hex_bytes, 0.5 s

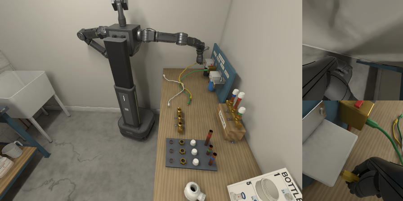R 512 733 1415, 32 81 50, -19 57 -80, 0, tips 13 43 101, 20 47 104, 4 34 99, -9 36 48, -18 35 43. L -374 756 1519, 86 28 -42, 3 -86 -51, 81, tips 13 10 103, 18 -89 104, 3 -90 105, -11 -90 102, -24 -88 86. Base. Camera 1723, -3 66 75, 100 5 0

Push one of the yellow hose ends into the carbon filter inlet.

8847F28147FE80D809FFF8008008008008008008008008008008008008008008007FC7FC7F28008008000008008008008008008008008008008008008008008008007FE804801
